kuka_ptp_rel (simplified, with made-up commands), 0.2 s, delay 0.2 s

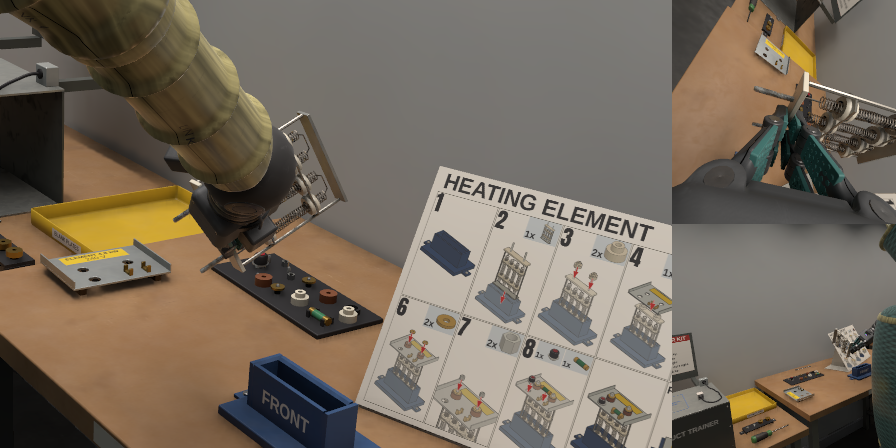R joints 147 51 16 120 9 -24 48, 675 -204 207, 28 76 -58, 88 4 48, 5. Torso joints 595. Camera 169 -1254 646, 49 80 -34, 86 -50 9

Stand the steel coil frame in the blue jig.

PTP_REL {A1 0.19, A2 3.26, A3 -0.26, A4 0.27, A5 4.77, A6 1.03, A7 6.70}
GRIP(0.0)
SET_torso({t1 1.3})
